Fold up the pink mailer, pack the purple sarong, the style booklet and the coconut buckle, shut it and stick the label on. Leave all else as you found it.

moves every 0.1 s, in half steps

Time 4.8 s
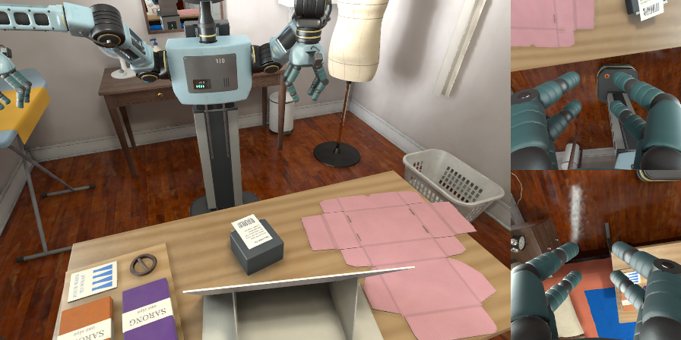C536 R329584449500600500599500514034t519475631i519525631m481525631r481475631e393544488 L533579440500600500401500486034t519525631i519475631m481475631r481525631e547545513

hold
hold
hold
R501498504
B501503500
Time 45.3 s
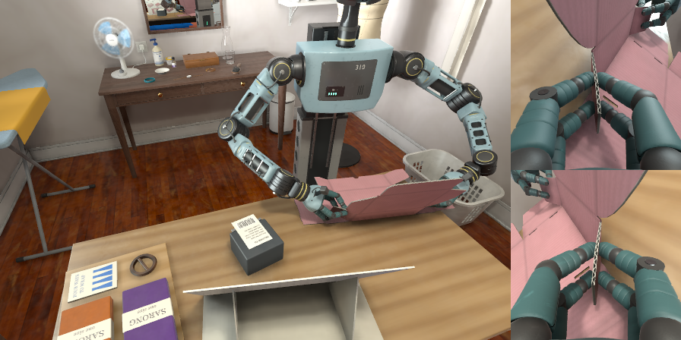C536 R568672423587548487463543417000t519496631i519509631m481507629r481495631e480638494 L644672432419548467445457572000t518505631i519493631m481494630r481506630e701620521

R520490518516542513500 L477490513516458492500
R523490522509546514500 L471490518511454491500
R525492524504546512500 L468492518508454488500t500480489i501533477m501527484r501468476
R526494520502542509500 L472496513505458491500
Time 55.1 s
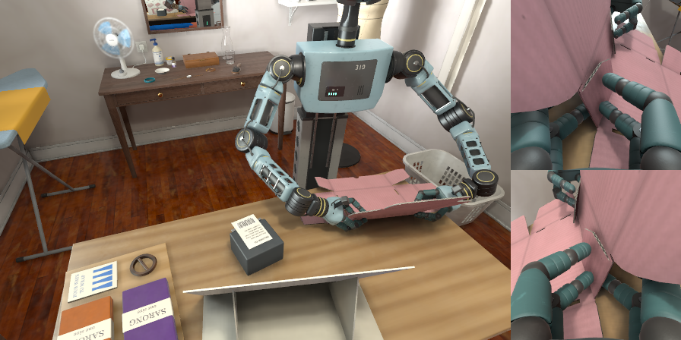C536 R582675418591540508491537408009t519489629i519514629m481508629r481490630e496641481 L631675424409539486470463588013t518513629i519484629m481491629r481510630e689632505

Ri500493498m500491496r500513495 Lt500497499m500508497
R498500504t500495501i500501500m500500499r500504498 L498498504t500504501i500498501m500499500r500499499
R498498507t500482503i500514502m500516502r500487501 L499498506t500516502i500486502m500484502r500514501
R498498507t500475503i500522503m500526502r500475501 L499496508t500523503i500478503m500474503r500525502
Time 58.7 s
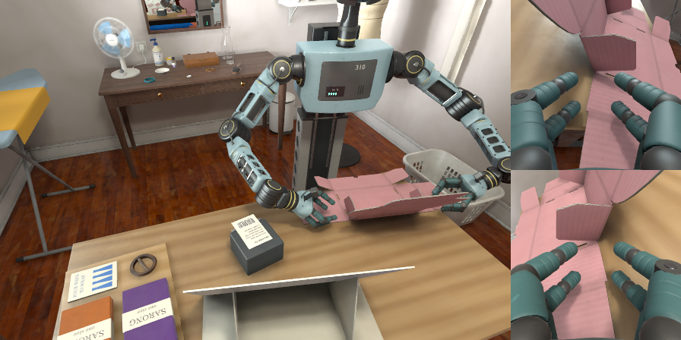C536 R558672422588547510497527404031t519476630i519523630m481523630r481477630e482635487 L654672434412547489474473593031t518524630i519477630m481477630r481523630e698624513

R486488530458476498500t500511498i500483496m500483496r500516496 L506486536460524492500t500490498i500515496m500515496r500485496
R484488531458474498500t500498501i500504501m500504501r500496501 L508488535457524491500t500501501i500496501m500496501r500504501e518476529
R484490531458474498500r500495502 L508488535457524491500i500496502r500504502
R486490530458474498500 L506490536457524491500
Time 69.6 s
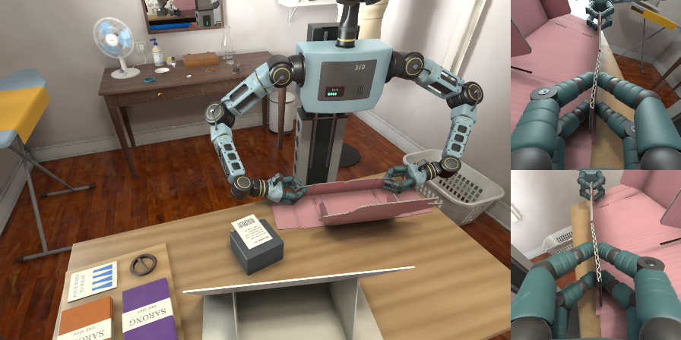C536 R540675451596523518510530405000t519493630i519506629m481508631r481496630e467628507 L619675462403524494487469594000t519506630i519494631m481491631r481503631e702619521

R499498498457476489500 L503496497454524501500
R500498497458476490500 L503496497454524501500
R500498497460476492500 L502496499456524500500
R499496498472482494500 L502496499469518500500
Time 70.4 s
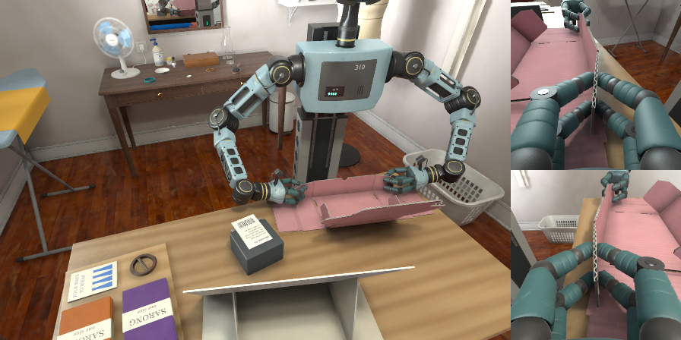C536 R541674451593523527528499404000t519493630i519506629m481508631r481495630e470631504 L619674461403523504504500600000t519506630i519493631m481491631r481504631e700622519

hold
R500498500484492500500 L500496500483508498500
R502496499472484500500 L499494498471516496500
R503494497460478499500 L497492497460522492500
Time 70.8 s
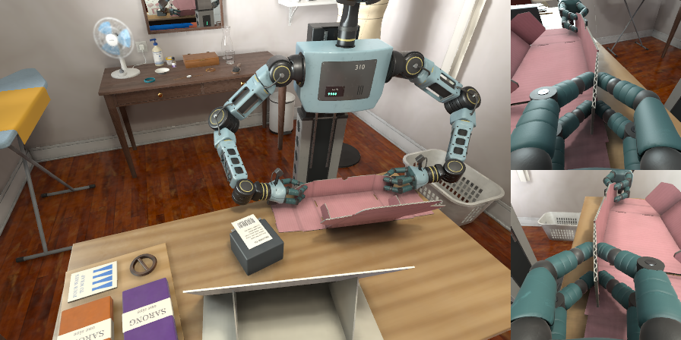C536 R541674451592525529532493405000t519493630i519506629m481508631r481495630e471632503 L619674461403525505507506600000t519506630i519493631m481491631r481504631e700622518

R506494498458476498500 L496492495457526491500
R507494496458476498500 L496492495457526491500
R509494498458474498500 L495492494457526491500
R507492496458474498500 L493492495458524493500
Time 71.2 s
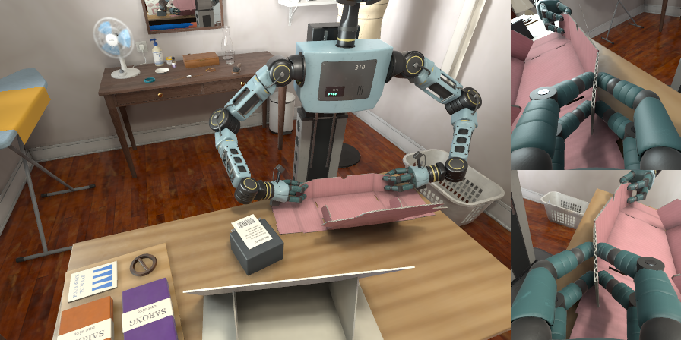C536 R542673450588532535544471415000t519493630i519506629m481507630r481495630e472632501 L619673460406532512522528593000t519506630i519493631m481492631r481504631e699622516

R510492497460474499500 L492492494460526492500
R513492494467470504500 L488490492468530490500t500481489i500529480m500534473
R521490491477464506500 L484488487477536488500
R525490487485460510500t500518490i499478487r499526484 L479488481487542487500
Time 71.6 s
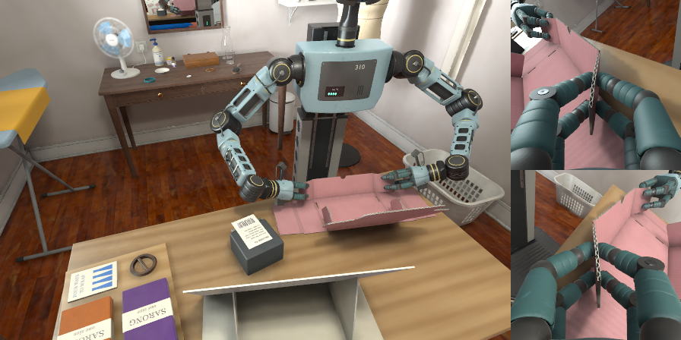C536 R543672449581541542558456431000t519494630i519507629m481507630r481494629e474632496 L618672459411541520539543582000t519506630i519493631m481492630r481505631e698623512

R529490484490456513500 L474490477493544485500
R533490486493454516500 L472490479497546484500
R532490489494454518500i499476485 L470490483499546483500t500482490i500531479m500534474
R533492493497454518500e555490425 L469492487500546484500
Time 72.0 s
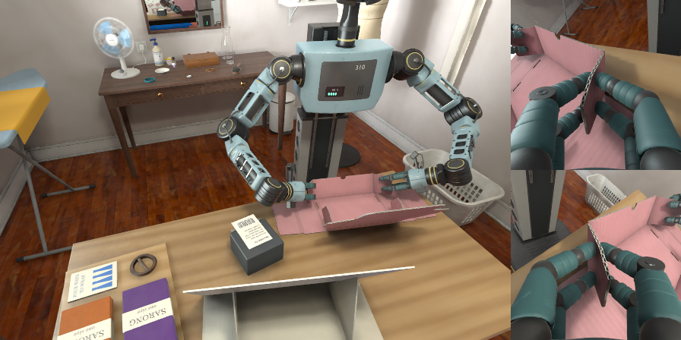C536 R547671446564550558576459450000t519494629i519508630m481507630r481495629e482633485 L615671455423550540562540568000t519505630i519492631m481492630r481505630e691626500

R533494496497454518500e551478423 L468494490500546484500
R533496499497454518500e548468422 L468494492502546483500
R533496502497456518500t500516491i499474484r499525486e549462427 L468494492500546482500
R531496503497456518500e551460430 L468496495500546482500t500483491r500473484
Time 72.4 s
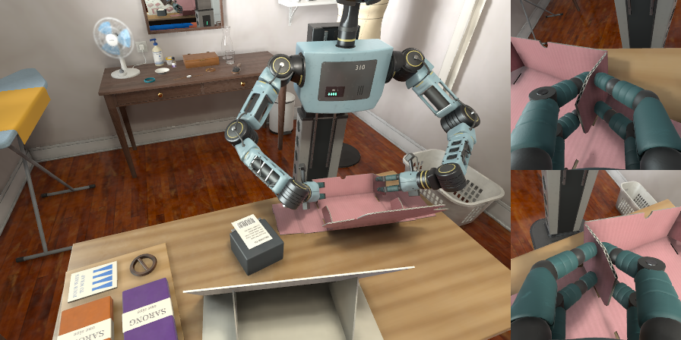C536 R551670446541557571591468473000t519495629i519508630m481508631r481495629e489629472 L611670454442557559581532549000t519505630i519492632m481492631r481505630e681627487

R531498506497456518500e555458435 L467496498500546482500
R531500506495456519500e559456436 L467498501503544482500
R530500509496458521500e564456443 L467500504503544482500e424478438
R530500509496458521500t500516492i499473482r499525486e568456447 L467500504503544482500e427466438
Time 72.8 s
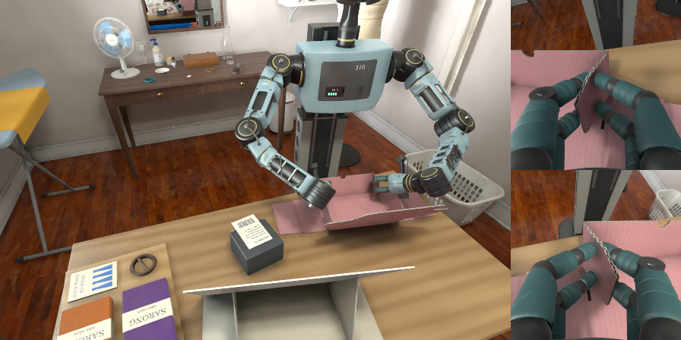C536 R554671447514561578598480498000t519494629i519508630m481508631r481495629e498622462 L607670453467561572594520527000t519505630i519492632m481492631r481505630e669625476

R529500510497460518500e569460454 L468500505502542483500e429458442
R523500509497472513500e552472468 L477498503501528489500e447468460
Re530484483 L484498503499514496500
Lt500484491i500533477m500534473
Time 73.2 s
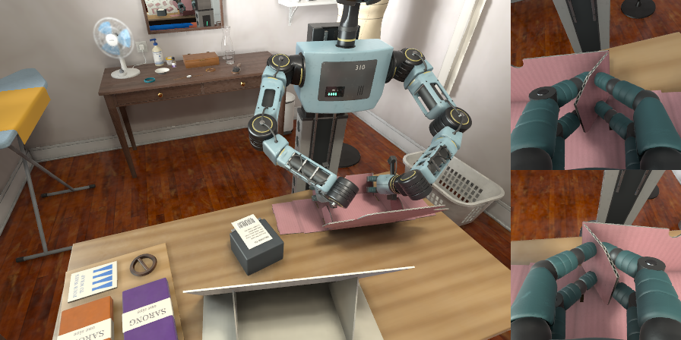C536 R556671448493562578598489517000t519494629i519508630m481508631r481495629e507616456 L605671454487562577599510508000t519505630i519492632m481492631r481505630e660619469

R508500504499504496500 L491498502499498506500
R500500500502516490500e484496503 L500498500500484510500
R491500495507530487500m500465473r499524487 L509498498503470516500
R485500491509542482500e450496515 L517498496504458520500
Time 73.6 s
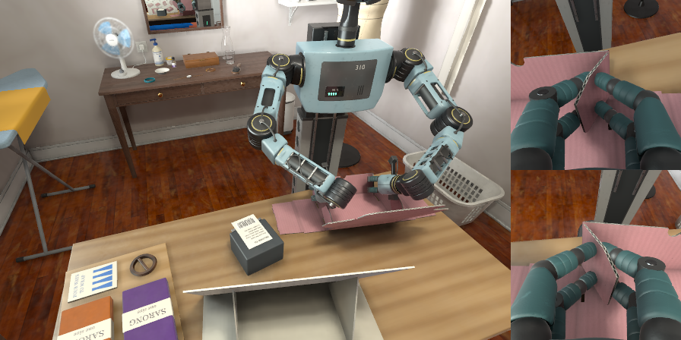C536 R556671447499561579598487512000t519494629i519508630m481508631r481495629e505616456 L605671454482562577598512513000t519505630i519492631m481492631r481505630e663620470

R481500490510548481500 L523498497505454522500
R480500491510548481500 L524498498506452523500
R477500491510548481500 L524500498506452523500t500484492i500533476r500473485
R475502495510548484500 L524502501506452521500
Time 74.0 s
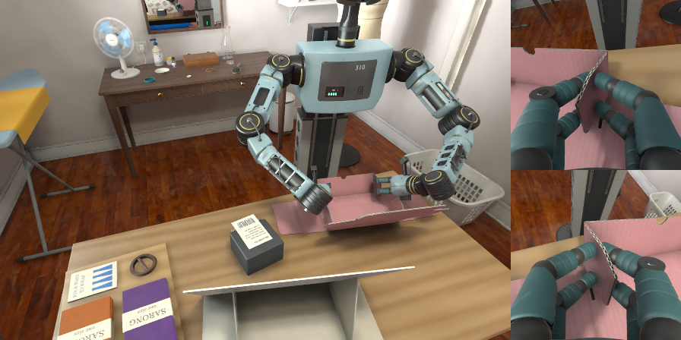C536 R553671445524556579596478486000t519494629i519508630m481508631r481495629e495616460 L609670453457556570590522538000t519505630i519492631m481492631r481505630e674622477

R475502497511548486500 L525502503510452518500
R473504501513548487500i499472481r499523488 L526504507511452517500
R474506503514548489500 L528504509511452517500
R473506504515548490500 L527506511510454515500
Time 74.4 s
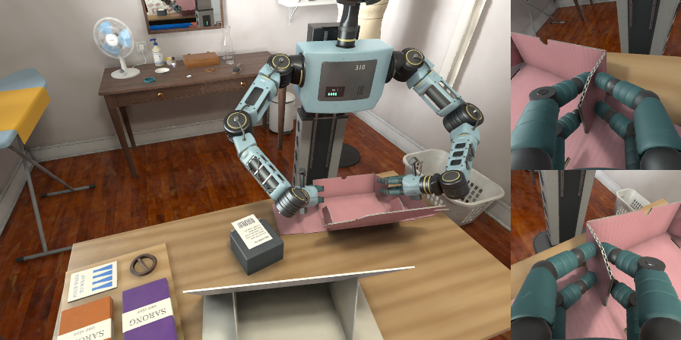C536 R549671444549548573587473459000t519494629i519508630m481507631r481495629e486618467 L613671453435548558574527561000t519505630i519492631m481492631r481505630e683624486

R473506504514544491500t500512494i500479487m500472481r500518491 L524506511510456515500t500488494i500526484m500528481r500480490
R480504504509534492500t500504498i500493497m500490495r500506497 L518504509509468511500t500496498i500509496m500510495r500493497
Rt500499500i500502500m500501500r500499500 L511502507t500501500i500499500m500499500r500501500
R495502504503508497500t500497500i500504500m500504500r500497500 L505500503503492503500t500503500i500497500m500496500r500503500
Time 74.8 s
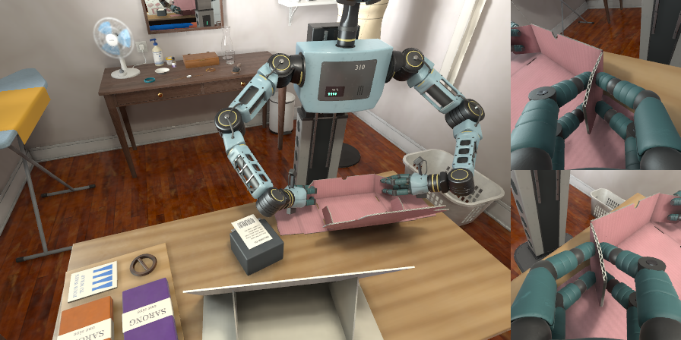C536 R546672445565541564576472441000t519493630i519509630m481508631r481493630e479619473 L616672454421541546559527576000t519506630i519491631m481491631r481506630e689625495

R497500503502504499500t500495500i500505500m500505500r500495500 L503500503501496502500t500505500i500495500m500495500r500505500
Rt500483501i500517501m500517500r500482501 Lt500517500i500483499m500483499r500519500
R497500503500504500500i500514501 L501500504498498501500t500517501m500485500r500519500
Rm500511500r500487501 L501500504498498501500t500512501i500489500m500490500r500514501
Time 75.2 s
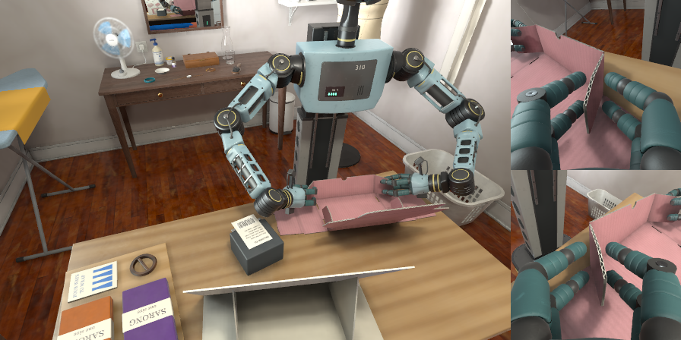C536 R545672445566541563574472439025t519480631i519521631m481521631r481481631e478619474 L616672454420541545557528577025t519520631i519479631m481478631r481519631e690625496

Li500496500r500506500
R500498503500502500500 L503500503500496500500t500501500
hold
R498498504
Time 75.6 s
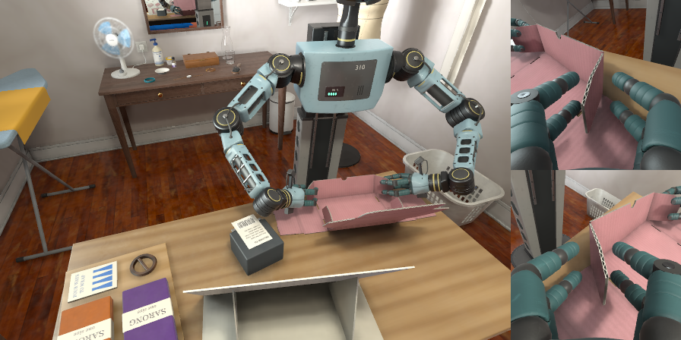C536 R545672445567541562574472438033t519475631i519525631m481525631r481475631e478619474 L616672454419540543556528578033t519525631i519475631m481475631r481525631e691625497

R496498501t500498500i500502500m500502500r500497500 L504496502t500502500i500498500m500498500r500502500
R477488485502504499500 L526486491501498502500
R456476469500506497500r500498500 L550476480501494502500t500502500
R444472463500512497500 L565474478501488502500
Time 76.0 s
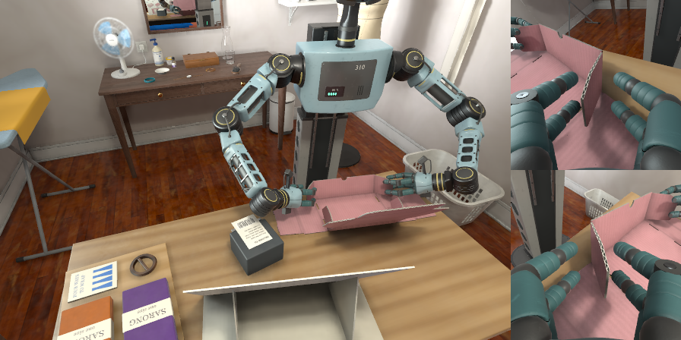C536 R542671443569540561572472437037t519473631i519527631m481526631r481473631e477618474 L620670453419540542554528579037t519526631i519473631m481474631r481526631e692623497

R445478470502520499500 L561478484501480502500
R456490487503530500500 L546490499501470502500
R467500504504540502500 L530498512504460502500
R476506515504546502500 L521506519506454501500
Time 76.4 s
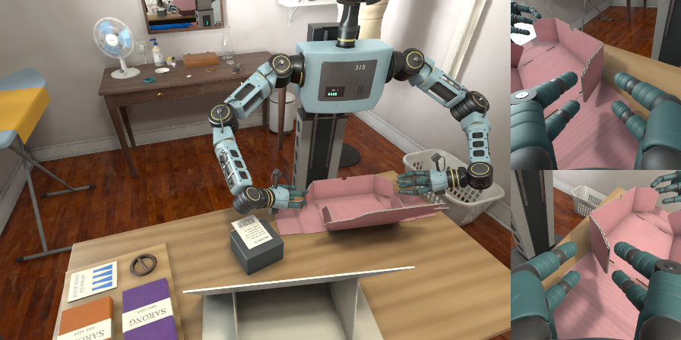C536 R535668439577539551562473427037t519473631i519527631m481527631r481473631e472616479 L628668451413539530542527587038t519527631i519473631m481473631r481527631e697620504

R480508519506548501500 L516510523506452501500
R482510520506548501500 L515512524506452501500
R485512525506546501500 L510512528506454501500
R492518548503536500500 L495518548504466499500
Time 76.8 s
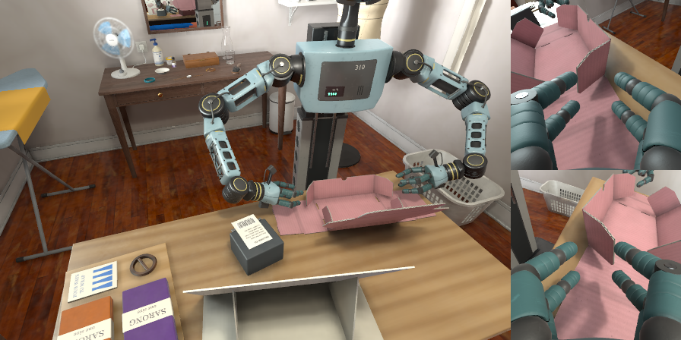C536 R532670441587539529540476412037t519473631i519527631m481527631r481473631e464612490 L630670454408538506517524596038t519527631i519473631m481473631r481527631e703614515

R499522568503522500500 L483522565503480500500
R502518560 L483518558
R503510536 L489512534
hold
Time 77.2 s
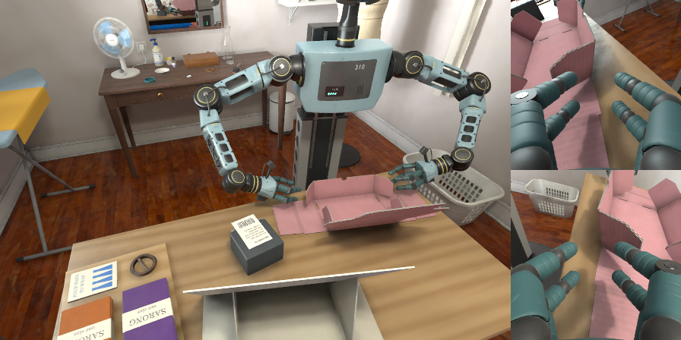C536 R532673450590539521531477408037t519473631i519527631m481527631r481473631e460608497 L628673462408538498508523597038t519527631i519473631m481473631r481527631e706610522

L500502503500500500500
hold
hold
L500498503
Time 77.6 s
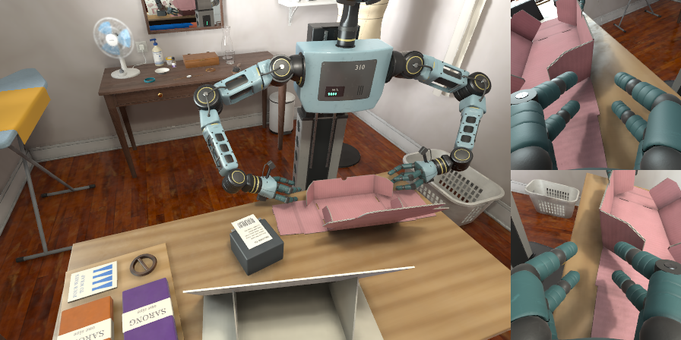C536 R532673450590539521531477408037t519473631i519527631m481527631r481473631e460608497 L628673462408538498508523597038t519527631i519473631m481473631r481527631e706610522

hold
R500500503
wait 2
R522502511496498498500 L475502507497498500500
R545504517493498498500 L452504511493498498500
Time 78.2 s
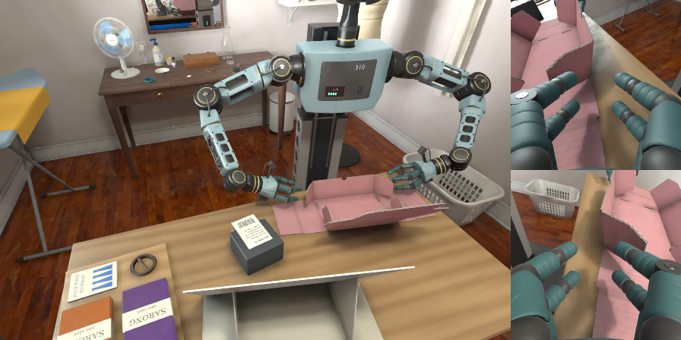C536 R534673451590538521532476408037t519473631i519527631m481527631r481473631e460608497 L626673463408538498507524597038t519527631i519473631m481473631r481527631e706610522

R559502516 L438504506e494516489
R560500510496500501500e507508487 L441500497e492520484
R555496501 L446496487498500501500e489522478
R553494495 L453494484e488524479
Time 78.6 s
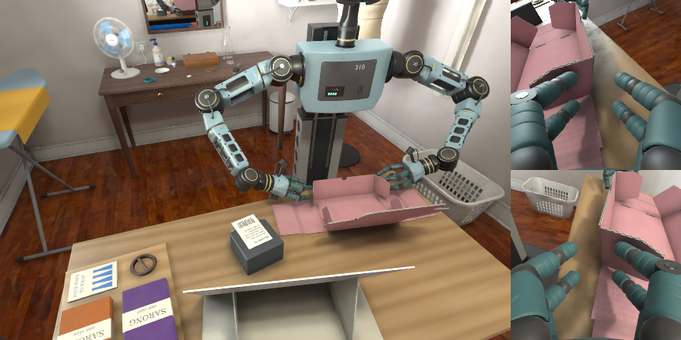C536 R543674452590539521532474409037t519473631i519527631m481527631r481473631e461609495 L616673462408539496507526596038t519527631i519473631m481473631r481527631e704613520

R547494498 L456494484
R544496500i500501501 L458496490
R540496501 L461496490i500499500
R537496498 L466496489
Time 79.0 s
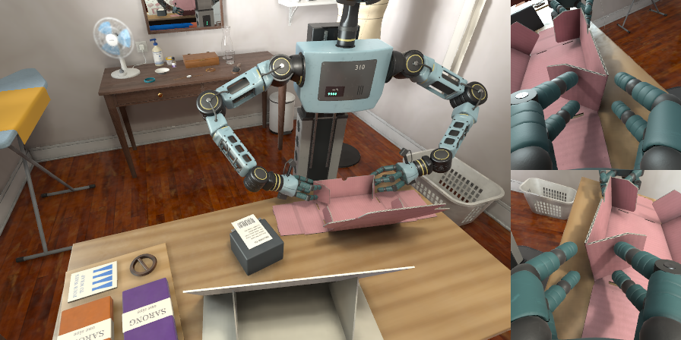C536 R550673452590539521532474409037t519473631i519527631m481527631r481473631e462611493 L610673460408538497507526596037t519527631i519473631m481473631r481527631e702617516

R527496499 L475496492
R516498500t500505500i500495500m500495500r500505500 L486498496t500495500i500504500m500505500r500495500
R507500502 L494500502
R504502507i500494500m500495500 L495502504t500500501i500505500m500505500
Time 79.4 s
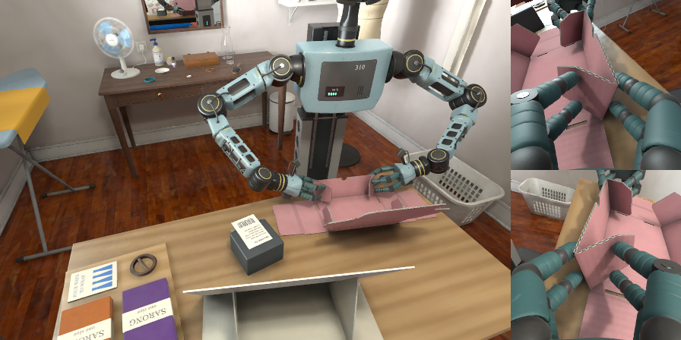C536 R553673451590539520532474409032t519476631i519525631m481523631r481477631e463613492 L607673459408538496507526596033t519524631i519475631m481477631r481523631e701619515

R504504507t500498500i500494500m500495500r500505500 L495502507t500502500i500505500m500505500r500495500
R504504507i500499500m500495500r500505500 L492504506i500501500m500505500r500495500
R505504506m500495500 L494504508i500499500m500505500
R506504508m500495500r500505500 L492504506m500505500r500495500
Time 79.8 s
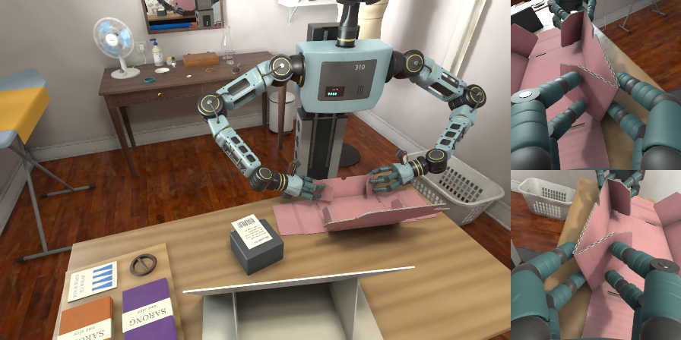C536 R554674452590539520532474409032t519474631i519523631m481518631r481482631e463613492 L606673460408538496507526596034t519527631i519476631m481482631r481519631e701619515

R506504508m500495500r500505500 L494504505m500505500r500495500
R505504509m500495500 L494504505m500505500r500495500
R505502509m500497500r500505500 L495504507m500500499r500495500
R505502509t500501500i500497499m500498499r500501500 L494504508t500494499i500509498m500509497r500492497
